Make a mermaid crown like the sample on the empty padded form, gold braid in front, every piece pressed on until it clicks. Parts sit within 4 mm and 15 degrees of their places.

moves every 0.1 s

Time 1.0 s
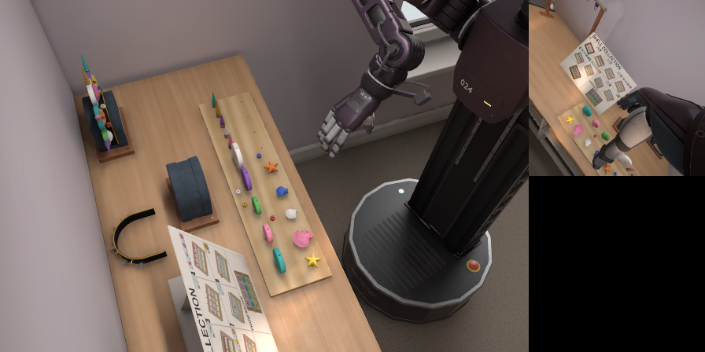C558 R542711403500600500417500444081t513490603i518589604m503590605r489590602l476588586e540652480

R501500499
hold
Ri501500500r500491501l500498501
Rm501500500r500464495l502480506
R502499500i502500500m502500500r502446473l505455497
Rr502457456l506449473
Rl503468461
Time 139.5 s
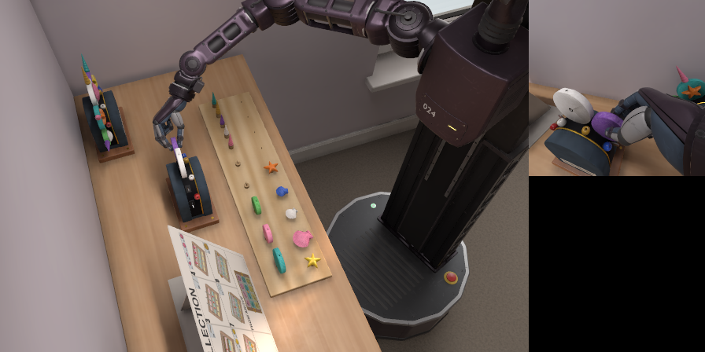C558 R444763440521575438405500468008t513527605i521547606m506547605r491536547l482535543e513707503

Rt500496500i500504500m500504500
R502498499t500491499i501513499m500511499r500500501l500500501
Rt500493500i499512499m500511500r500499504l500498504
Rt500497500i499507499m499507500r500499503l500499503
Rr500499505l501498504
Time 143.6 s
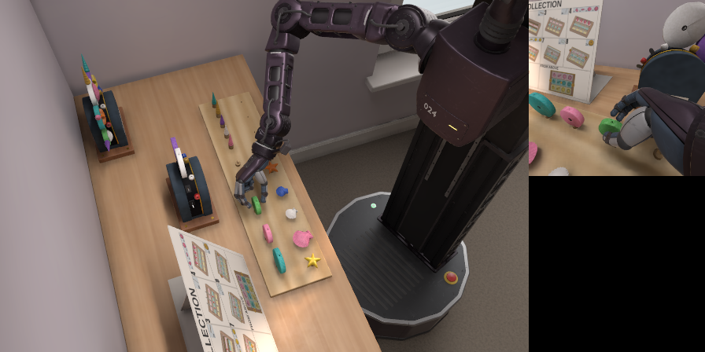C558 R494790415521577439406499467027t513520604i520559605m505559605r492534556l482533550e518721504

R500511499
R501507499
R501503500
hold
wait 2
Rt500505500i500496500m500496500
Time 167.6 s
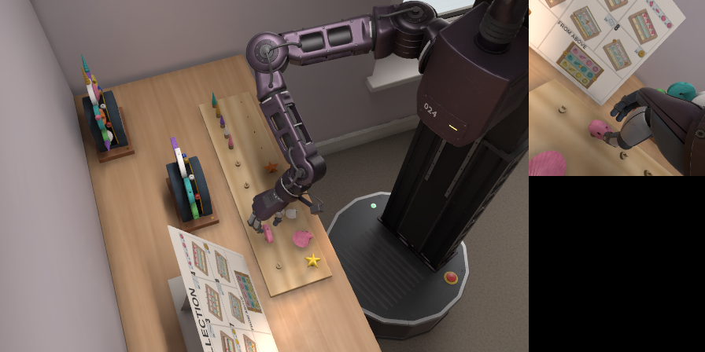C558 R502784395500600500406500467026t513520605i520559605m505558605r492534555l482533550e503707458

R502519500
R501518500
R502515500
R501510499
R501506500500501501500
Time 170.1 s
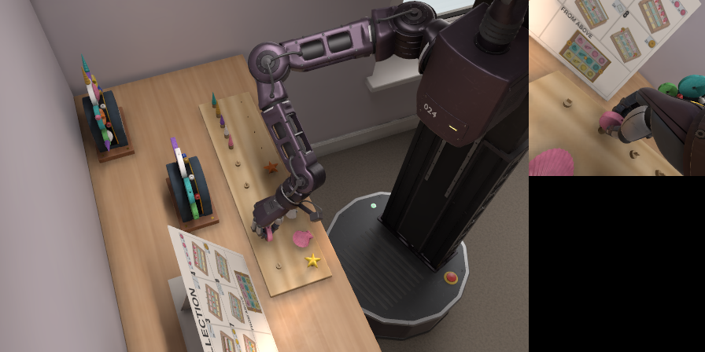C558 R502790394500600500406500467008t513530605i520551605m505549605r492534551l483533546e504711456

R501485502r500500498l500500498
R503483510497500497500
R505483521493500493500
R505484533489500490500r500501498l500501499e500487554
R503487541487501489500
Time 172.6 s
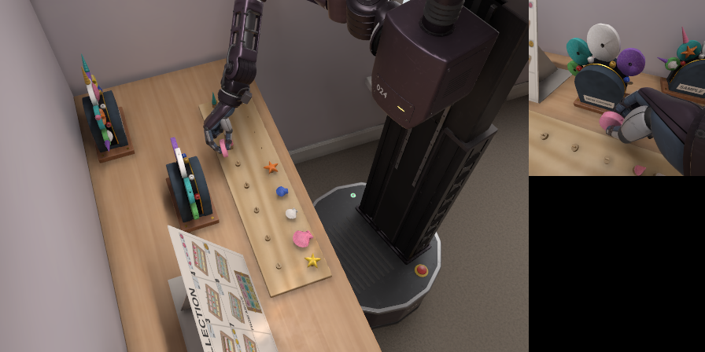C558 R474777448525584451404513474008t513530605i520551605m505549605r491535547l482535543e501701530

hold
hold
hold
hold
hold
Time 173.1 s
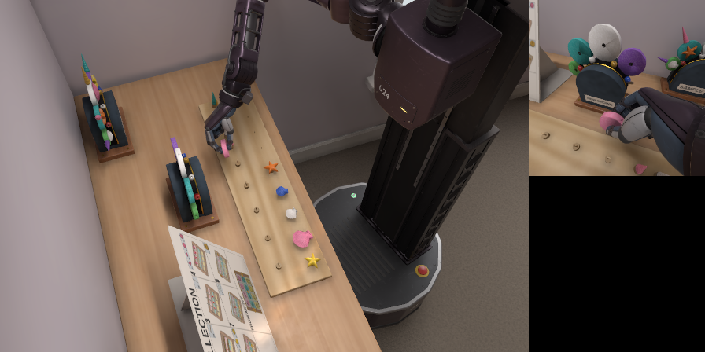C558 R475777448525584451404513474008t513530605i520551605m505549605r491535547l482535543e502701529

R501499500
R497499504497500499500
R491499509493501498500
R485499513488501497500
R480498515484501497500
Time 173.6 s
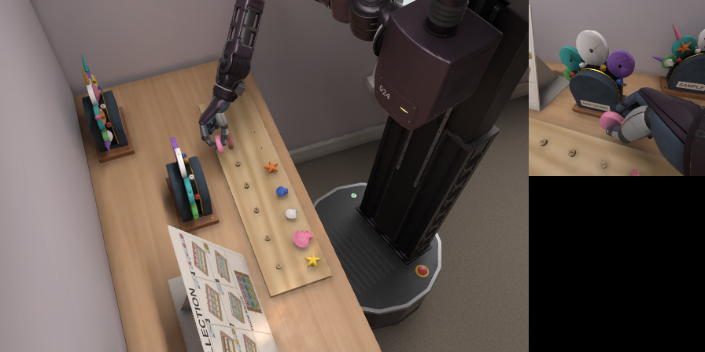C558 R470776452527576440405513473008t513530605i520551605m505549605r491535547l482535543e504701532

R477498514483501497500
R475499512483500497500
R473499509483500497500
R471499505482500498500
R471500502483501499500
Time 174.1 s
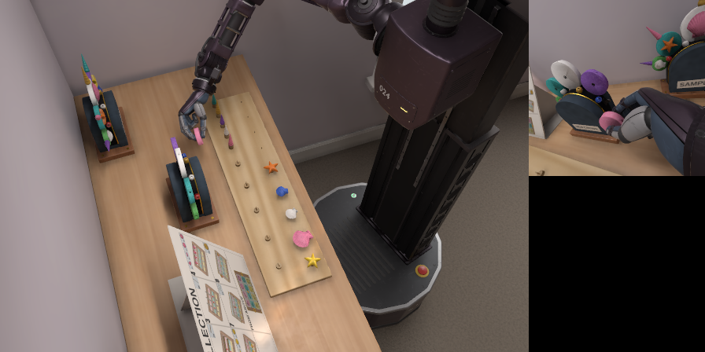C558 R457775456530554422405509470008t513530605i520551605m505549605r491535547l482535543e503706530

R472500499483501499500
R473501495483500499500
R475502492483499499500
R480503490485499500500
R487503489489500500500
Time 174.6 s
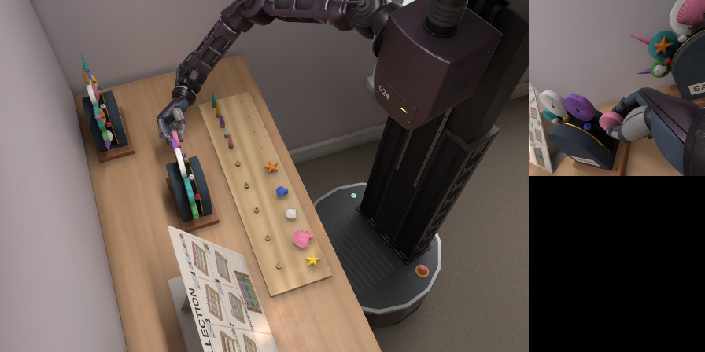C558 R442776453532526409406501467008t513530605i520551605m505549605r491535547l482535543e497720516

R494502490
R498500491498500500500
R500500494
hold
hold
hold
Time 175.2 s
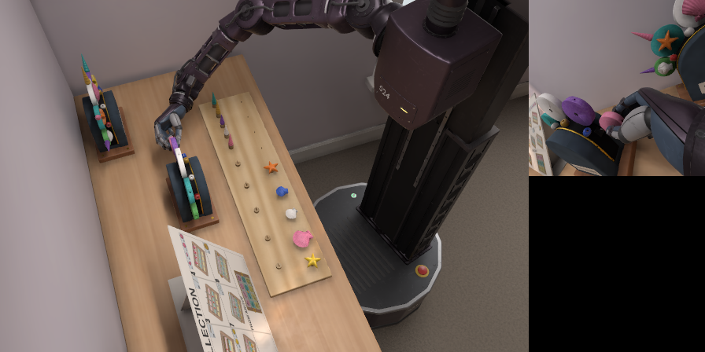C558 R441776450532523408406500467008t513530605i520551605m505549605r491535547l482535543e496724511

R503501496499500503500
R504502493498500506500
R504502493498500505500
R502500495
R502500495
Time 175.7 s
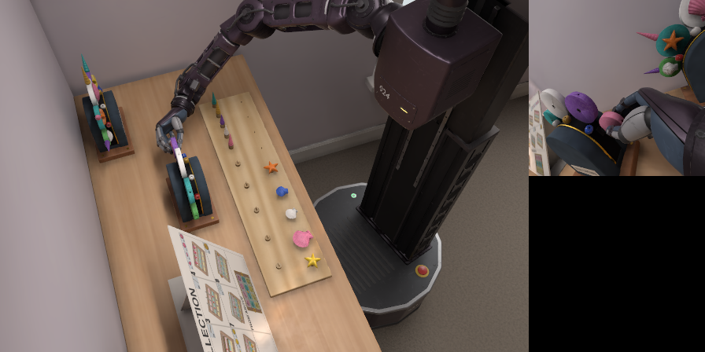C558 R442777448531522407406494467008t513530605i520551605m505549605r491535547l482535543e496726510

R502500496
R503501495
R504501494
hold
hold
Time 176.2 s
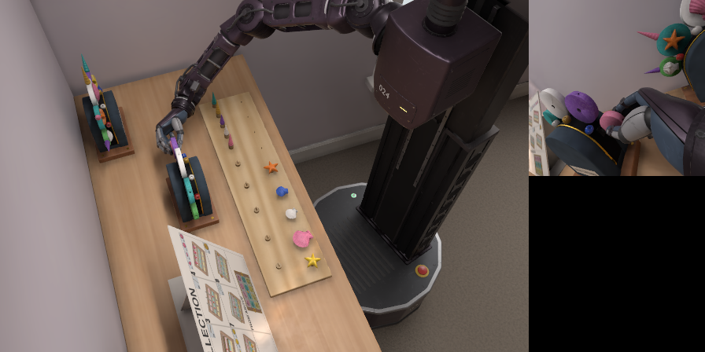C558 R442777447530522407406494468007t513530605i520550605m505549605r491535547l482535543e496726510

R502500499
R501499502
R501499502
R501499502
R502499501
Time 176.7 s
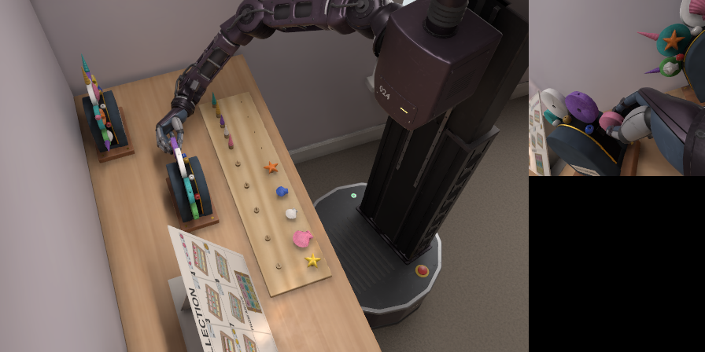C558 R442777447531522407406494467008t513530605i520550605m505549605r491535547l482535543e496726510

R502500498
R502500496
R502500495
R502500496
R502500497
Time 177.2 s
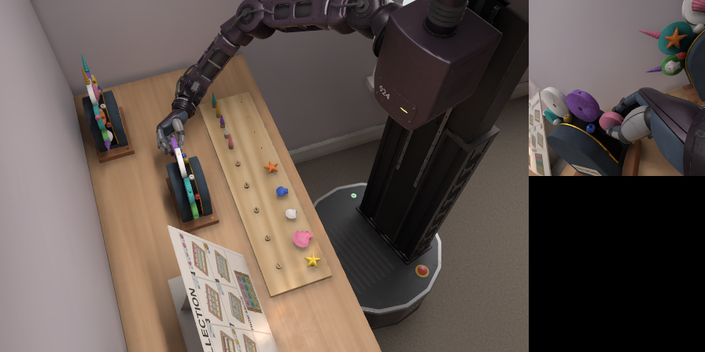C558 R443778446531522407406494467008t513530605i520550605m505549605r491535547l482535543e496726510

R502500498
hold
hold
hold
R502500496t502518493i498492497m499491496r500501500
R503501493t503523490i498489496m499488495
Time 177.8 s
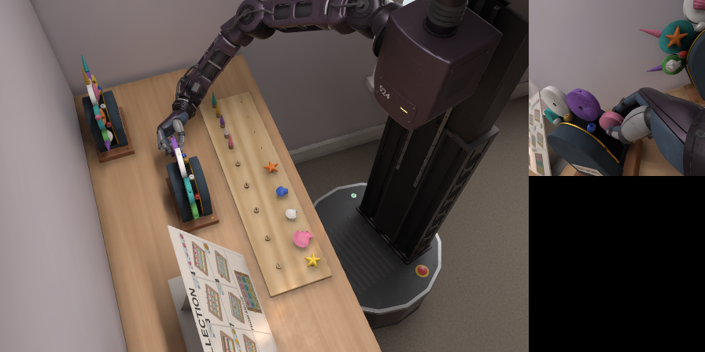C558 R443778445531522407406494467007t513530605i520550605m505549605r491535547l482535543e496726510

R504501491
R504501492m500488494
R504502491
R505502489
R505502489
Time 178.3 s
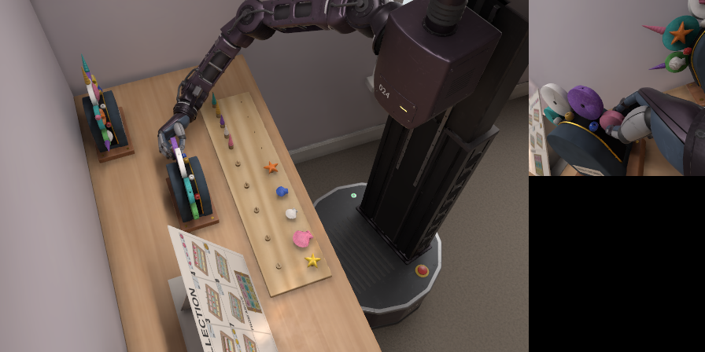C558 R444778443530522407405494468006t514530604i520550605m505548605r491536547l482535543e496727510

R505502491
R504501495
R502500498t501523490m499490496
R502499499
R501499500
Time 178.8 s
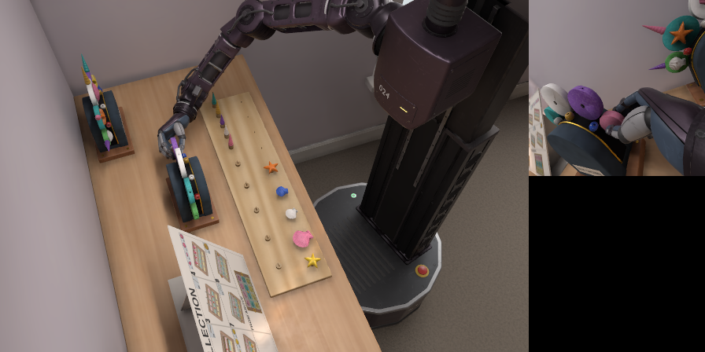C558 R444778444530522407406494468006t513531604i520550605m505549605r491536547l482535543e496726510

R501499501
R501499501
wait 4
R501499501
R501499502
Ri498488495m499488494
hold
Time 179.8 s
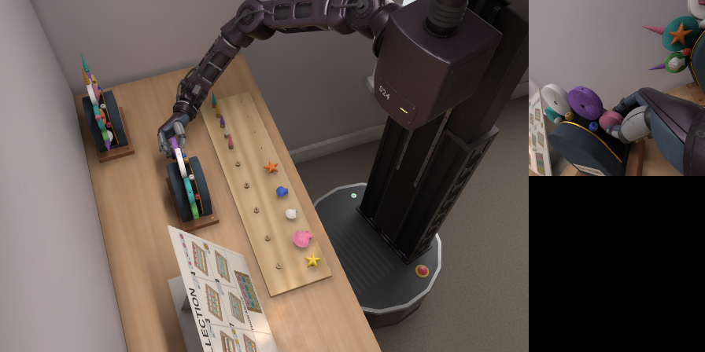C558 R444778444531522407406494467006t513531604i520551605m505549606r491536547l482535543e496726510

R500499501500500500500
R500499502
R500499504
R499498505
R499498505
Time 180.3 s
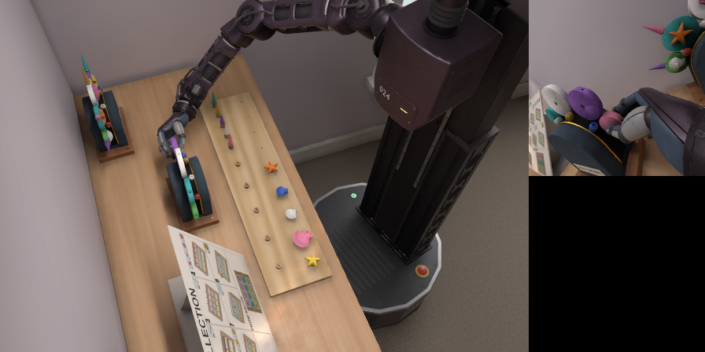C558 R444778444531522408406494467006t513531604i520551605m504549606r491536547l482535543e496726510

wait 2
Rt501521490
R500499503
R501500501
R502500498
R503501495
R503501493
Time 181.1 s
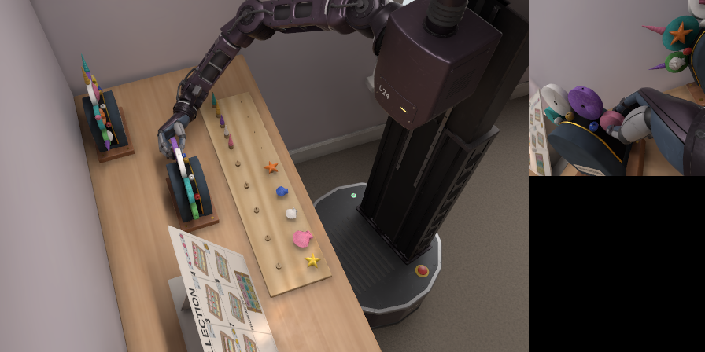C558 R444778444530522407406494468006t513531604i520550605m504549605r491536547l482535543e496727510

R504502491
R506503489
R506503488
R506503488
Rt502523490i499490497
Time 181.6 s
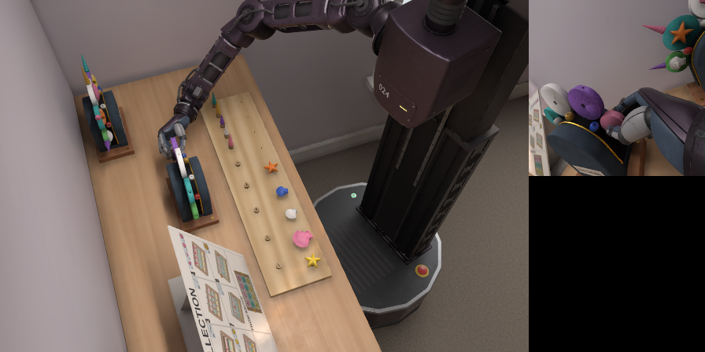C558 R444778443530522407405494468006t513530604i519549604m504548604r491536547l482535543e496727510

R504501494
R503500499
R502499501
R501499502
R501499502
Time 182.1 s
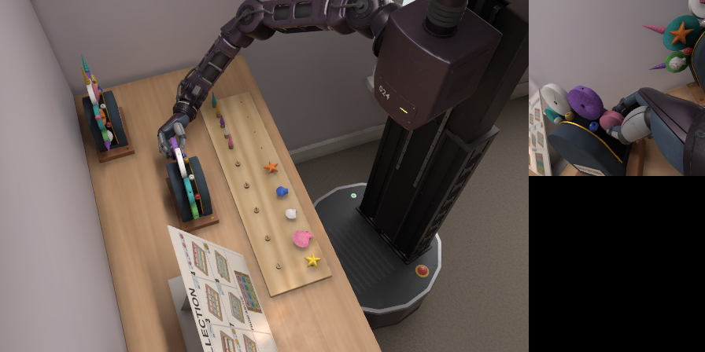C558 R444778444531522407406494467006t513531604i520550605m504549605r491536547l482535543e496726510

R501499502
hold
Ri497488495m500487493
hold
hold
R500499503
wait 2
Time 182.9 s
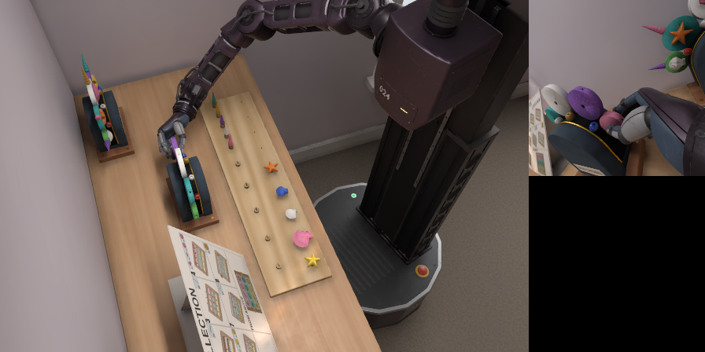C558 R444778444531522408406494467007t513531604i519551605m504549606r491536547l482535543e496727510

Rt501517494i499491497m501490495
R500499502t500506498i500497499m500496498
R500499504t500499500i500501500m500501500
R499498507t500497500i500503500m499503500
R497497511t500495500i499505500m499505500
R497495513t500493500i500506500m500507500r500500501l500500502
R496495514i500503500m501505500r500498505l500499503
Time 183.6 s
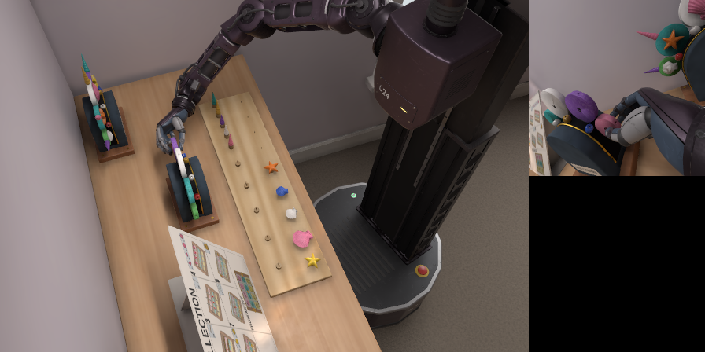C558 R442777448531522407406494467018t513525604i519556606m503555606r491536547l482535543e497726511

R496495515501499501500r500499504l501498505
R497496513504497503500i501499500m501500499l500499503
R498498510508495505500r500499503l500500503
R501500508511493507500l500500501
R503501508513492509500m501500500r500499503l500500501
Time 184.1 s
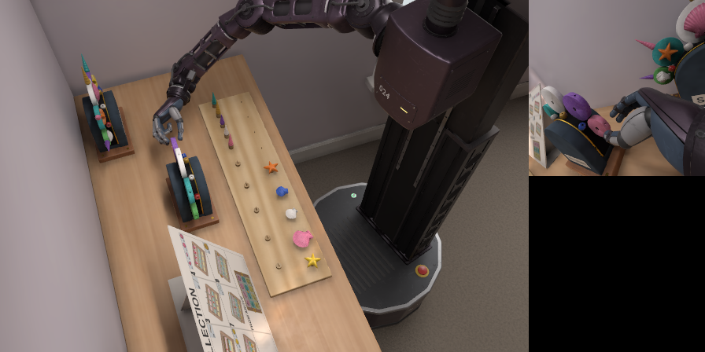C558 R441776455535534413409491460022t513522604i520557606m505557605r492534553l482533548e496723512

R505502507514491510500l500500501
R506503507514491510500
R508503507514490510500
R510503506514490510500r500500501
R511503505513490510500
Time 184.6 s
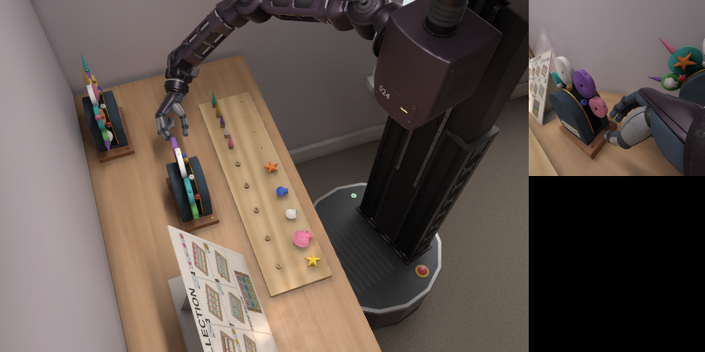C558 R444779460540561431419488442022t513522604i520556606m506557605r492533555l482533549e495716515

R512503505513489510500
R514502504513489510500l501499501
R516502504513489510500
R518501503512489510500
R519501503512488510500
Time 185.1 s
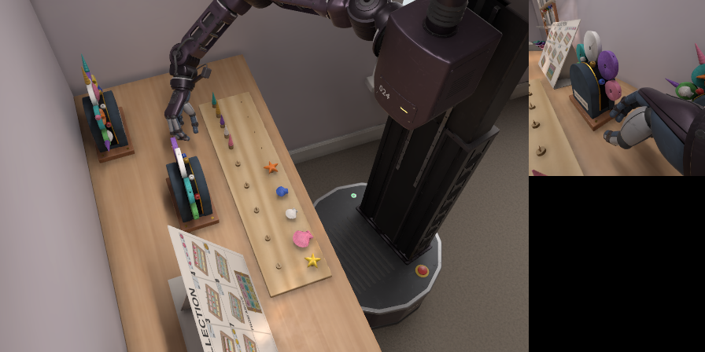C558 R451782463538581456434490425022t513522604i520556606m506557605r492533556l482533550e496709521

R520500503512488510500
R521499503511488510500
R523498502510488510500
R524498501510487511500
R526498500510487511500
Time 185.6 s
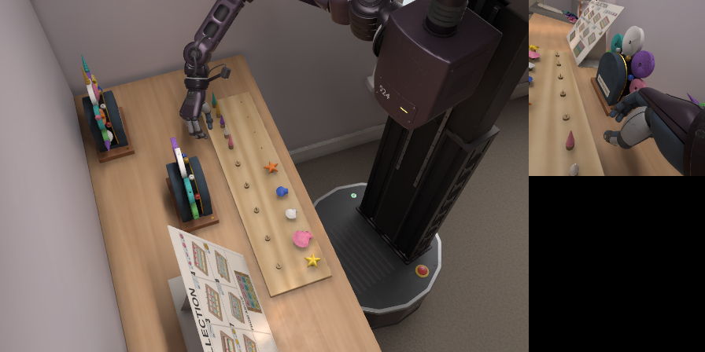C558 R462782465527594481455496411022t513522604i520556606m506557605r492533556l482533550e500702527

R527498500509487511500
R527500500508487512500
R526502500507488512500
R521505500505489511500
R516508499503491509500
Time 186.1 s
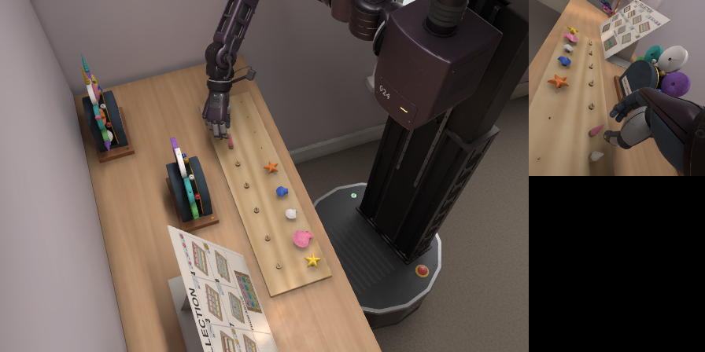C558 R475783466509600499475501403022t513522604i520556606m506557605r492533556l482533550e505699533

R509508499502494506500
R504507499501497504500
R502505499
hold
hold
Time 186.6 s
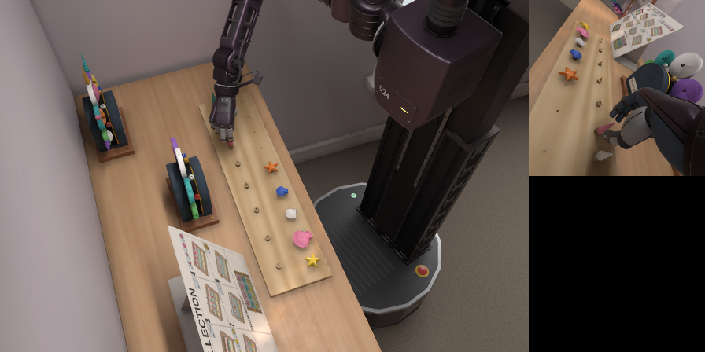C558 R477786466502600500481501402022t513522604i520556606m506557605r492533556l482533550e505700532

hold
hold
hold
R501500497
hold
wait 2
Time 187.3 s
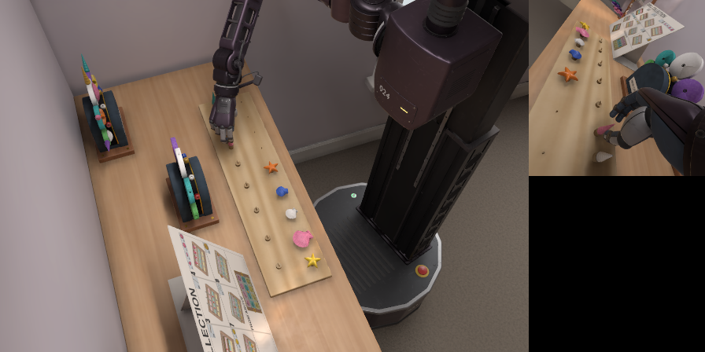C558 R477786466502600500481501402022t513522604i520556606m506557605r492533556l482533550e504700532

R500506498500499501500
R500512498
R500514498
R501514499
R501512498
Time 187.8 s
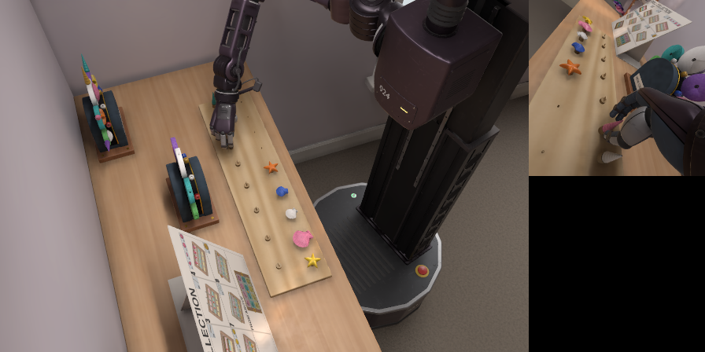C558 R477792465502600500482501402022t513522604i520556606m506557605r492533556l482533550e502702529

R501509499
R501505499
R501503499
hold
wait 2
Rt500505500i500494500m500495500
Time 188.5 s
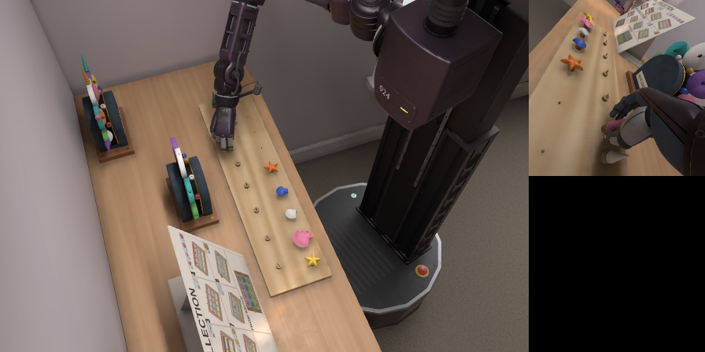C558 R476795465501600500482501402022t513522604i520556606m506557605r492533556l482533550e500703528

hold
Ri500494500m500495500
Rt500504500i500494500m500495500
Rt500499500i500494500m500495500
Ri500493500m500495500
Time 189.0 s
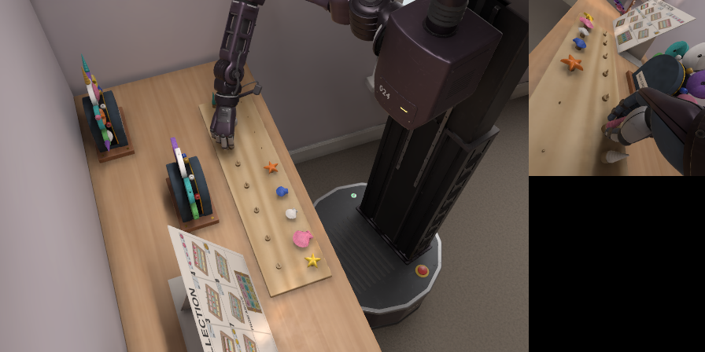C558 R476795465501600500482501402010t513526605i520548606m506549605r492533556l482533550e501703528

Ri499497499m500495500
Ri499499499m500495500
Rt500502500i499496499m500499500
Rt500508498i499495498m499499498r500501499l500500499
Rt501512497i499494498m499498498r500500497l500500498
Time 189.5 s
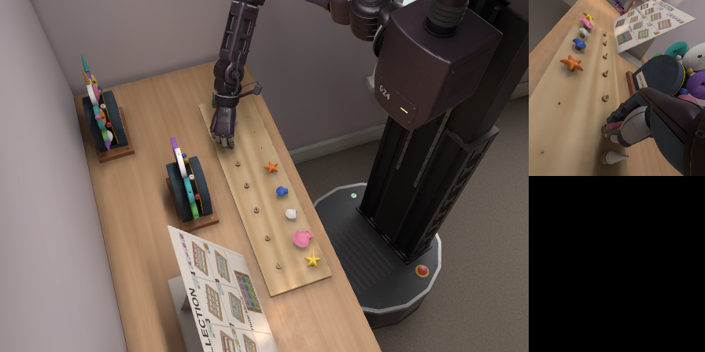C558 R477795465501600500482501402008t513525605i520544606m505545605r492533556l482533550e500703528

Rl501500498
Rt501508498m500497499l501500498
R501497499t501506499r500500498l501500498
R501494499r500500498l500500498
R501492499r500500498
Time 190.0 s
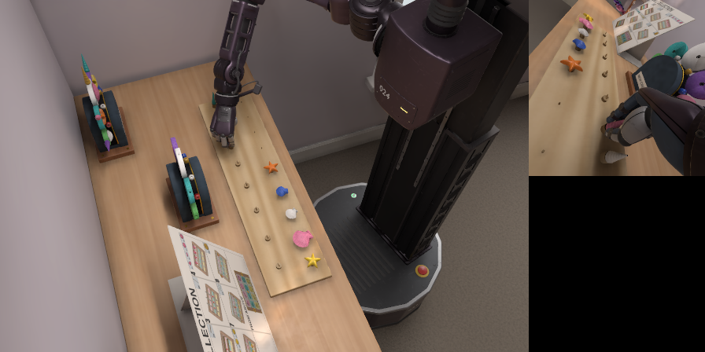C558 R477795465501600500482501402006t512526605i520544606m505545605r492533552l483533547e501703528

R501490499t501507498m500498499r500501498l500501499
R501487499
R502486495500497499500
R503486489501492498500
R504484477502487497500r500501499l500501499
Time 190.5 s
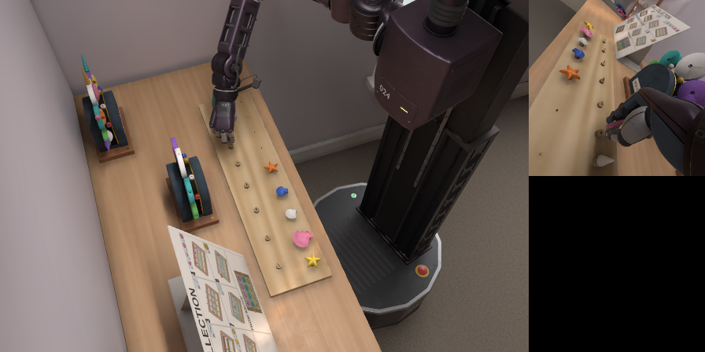C558 R477788463503600501487501401006t512526605i520544606m505545605r492534550l482534546e502701529

R504481464503484497500
R504478455505484498500
R502476452505485499500
R500476452506487501500
R499476452506488502500
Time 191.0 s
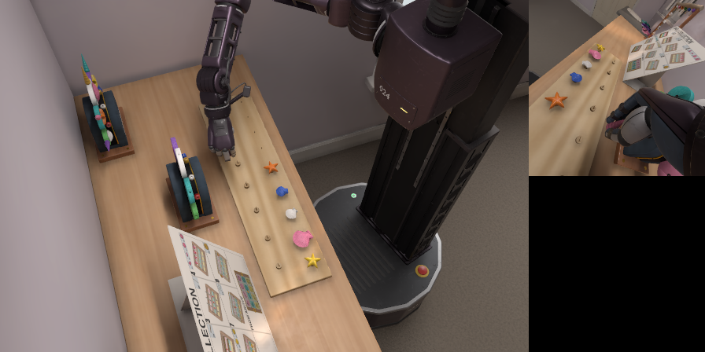C558 R478777442504599510515510402006t512526605i520544606m505545605r492535549l482534545e490698513

R496476452507490502500
R494475451508491503500
R492476452509492504500
R490476454511492505500t502509498i498494498
R486476455513494506500t502510497i498493497m500497499r499501499l500500499
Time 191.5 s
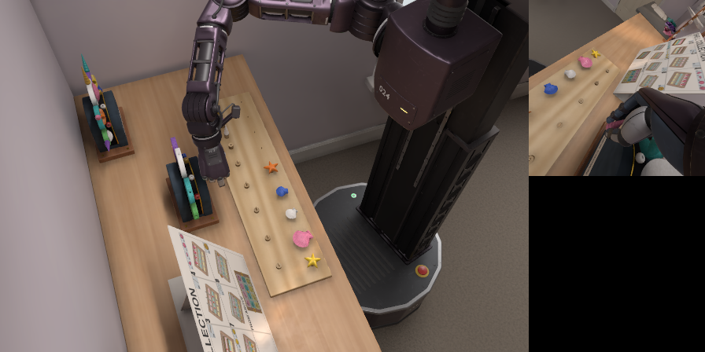C558 R473764417495596527530527408006t512526605i520544606m505545605r492535549l482534545e482691485

R483476456514495507500r499501498
R481479461515497508500
R480482467516499508500l500501499
R483487476515500508500
R488492485513500506500
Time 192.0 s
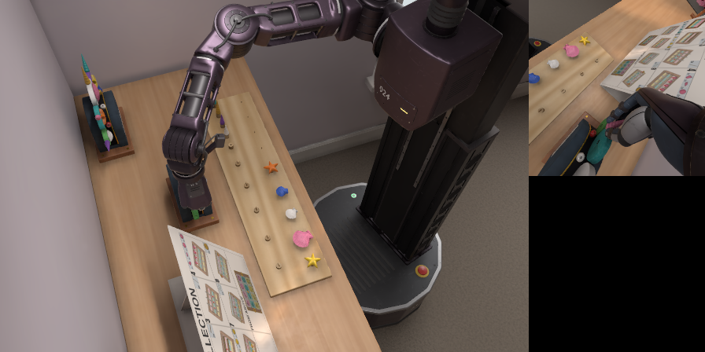C558 R463753398482584551529554421006t513526604i521544606m505545605r491536548l482535543e486686452

R492497493509501505500e511500472
R495500498505501503500e507499483
R497500500502500502500t501507498i498494498m500498499e503499491
R499500501l500499501
Rr500500501
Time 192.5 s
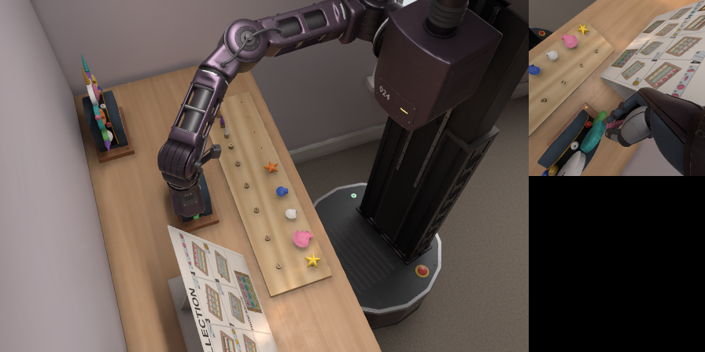C558 R460753397479578559526563427006t513526604i521544606m506545605r491536548l482535543e489686444

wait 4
R502500500
hold
hold
hold
R501503503501500501500
R500505505502500501500
